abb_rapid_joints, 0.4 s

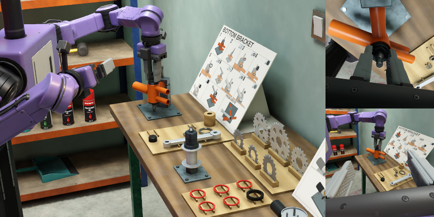R joints 145 111 62 116 9 -91 132, 363 -306 1215, 16 99 -7, 95 -13 29, 94. L joints 97 58 96 116 56 122 75, 445 213 1011, 0 0 -100, 86 -51 0, 27. Torso joints 727. Camera 697 -1582 1645, -11 92 -38, 99 11 -4
T_ROB_R: MoveAbsJ [144.9,111.0,61.6,116.4,9.2,-91.5,131.7], vmax, fine, tool0;
T_ROB_R: g_MoveTo 94.0;
T_ROB_L: MoveAbsJ [96.5,58.4,95.7,115.6,56.0,122.2,75.3], vmax, fine, tool0;
T_ROB_L: g_MoveTo 27.3;
Set_torso [727.0];

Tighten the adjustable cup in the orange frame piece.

T_ROB_L: MoveAbsJ [103.5,58.4,87.9,115.6,61.0,117.5,15.7], vmax, fine, tool0;
T_ROB_L: g_MoveTo 0.3;
